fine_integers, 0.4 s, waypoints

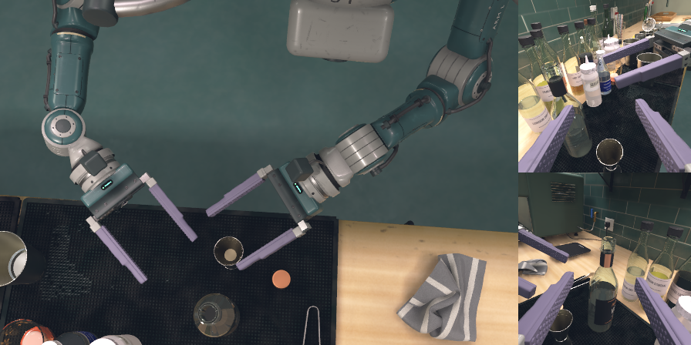R 465 -225 230, 69 69 -21, 71 -71 0, 80. L 430 -134 219, 54 -77 -34, -82 -57 0, 80. Camera 556 -75 1015, -27 -3 -96, -8 100 -1
46491,-22457,22971,-19635,-8153,-15913,8000,42979,-13436,21865,19567,-10261,13781,8000

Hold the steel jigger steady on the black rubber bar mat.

46476,-22525,14054,-19636,-8156,-15911,8000,42956,-13406,12906,19572,-10263,13775,8000
